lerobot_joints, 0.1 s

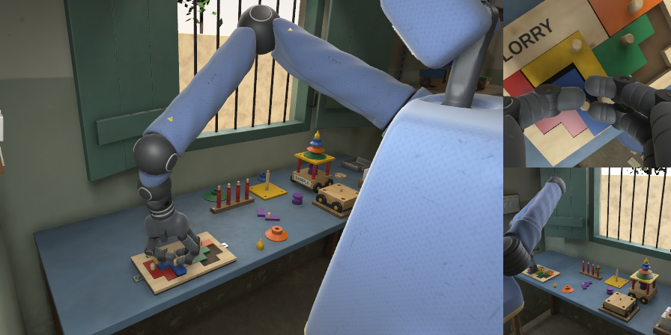R joints 117 -11 -120 106 -64 18 -25, 573 200 37, 9 -25 -96, -68 -72 13, 0, tips 0 -13 158, 15 7 159, -15 12 160. Torso joints 513. Camera -105 616 619, 65 -66 -36, -70 -72 5
{"j1.pos": 117.0, "j2.pos": -11.5, "j3.pos": -119.6, "j4.pos": 105.8, "j5.pos": -64.3, "j6.pos": 17.8, "j7.pos": -25.4, "grip.pos": 0, "thumb_x.pos": 0.0, "thumb_y.pos": -13.3, "thumb_z.pos": 158.3, "index_x.pos": 15.2, "index_y.pos": 7.0, "index_z.pos": 158.6, "middle_x.pos": -15.2, "middle_y.pos": 11.9, "middle_z.pos": 160.1, "t1.pos": 512.9}

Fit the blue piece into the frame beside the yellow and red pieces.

{"j1.pos": 117.3, "j2.pos": -12.0, "j3.pos": -119.9, "j4.pos": 106.1, "j5.pos": -64.5, "j6.pos": 16.9, "j7.pos": -25.2, "grip.pos": 0, "thumb_x.pos": 0.0, "thumb_y.pos": -10.7, "thumb_z.pos": 156.9, "index_x.pos": 15.2, "index_y.pos": 7.7, "index_z.pos": 158.6, "middle_x.pos": -15.2, "middle_y.pos": 7.4, "middle_z.pos": 158.0, "t1.pos": 512.9}
